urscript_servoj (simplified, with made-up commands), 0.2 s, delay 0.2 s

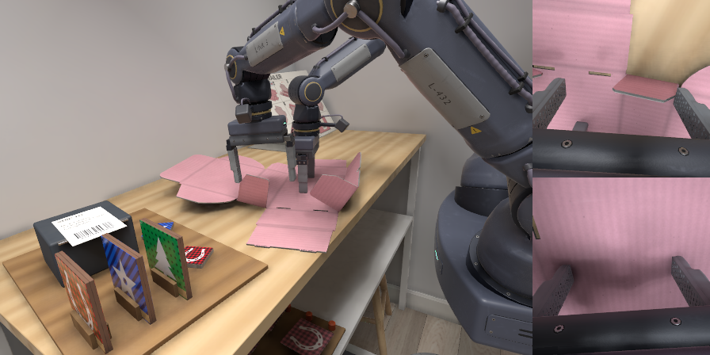R joints -11 41 16 92 -34 61 35, 480 -60 15, 1 0 -100, -14 99 0, 100. L joints -3 41 24 77 -32 79 -48, 518 108 81, -7 -1 -100, 99 15 -7, 110. Torso joints 435. Base. Camera 226 693 303, 42 -85 -33, -91 -42 -6
right: servoj([-0.1897, 0.7207, 0.2777, 1.6064, -0.5868, 1.0595, 0.6178])
right: rq_move(24)
left: servoj([-0.0440, 0.7127, 0.4111, 1.3437, -0.5577, 1.3745, -0.8404])
left: rq_move(0)
set_torso([0.435])
set_base([0.000, 0.000, 0.0000])

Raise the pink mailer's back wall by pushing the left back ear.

right: servoj([-0.1871, 0.7383, 0.2692, 1.6174, -0.5972, 1.0353, 0.6231])
right: rq_move(23)
left: servoj([-0.0472, 0.6897, 0.4285, 1.3461, -0.4908, 1.4774, -0.8437])
left: rq_move(1)
set_torso([0.434])
set_base([0.000, 0.000, 0.0001])
